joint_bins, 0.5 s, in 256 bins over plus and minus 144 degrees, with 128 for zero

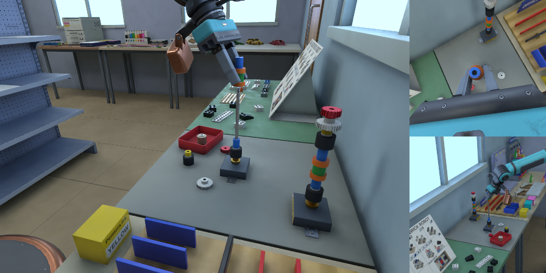R joints -43 5 97 -30 64 -111, 644 408 239, 50 -14 -86, -28 -96 0, 26. Camera 725 -127 351, -26 87 -43, 96 28 -2

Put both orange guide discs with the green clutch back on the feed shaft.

128 128 130 128 126 129 50
